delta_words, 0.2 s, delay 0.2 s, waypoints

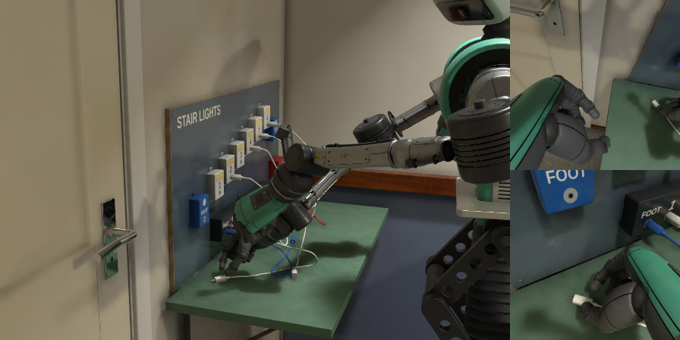R -65 556 1350, -53 81 -26, -43 0 90, 8, tips 15 31 124, 16 64 125, 6 43 74, -10 40 66, -22 39 59. L 5 389 1131, 8 80 60, 97 -21 15, 14, tips 15 -26 125, 15 -67 125, 7 -43 74, -10 -40 66, -21 -39 59. Base. Camera 1389, 0 23 97, 100 -1 0

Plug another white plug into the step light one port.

R left 11 down 19 near 4 tipaway 1 cw 1 open 3t500498501i500501501m500500501r500500501l501500499 L away 1 ccw 1 open 1t500500500i500500500m500499500r500500500l500500499 B500500501
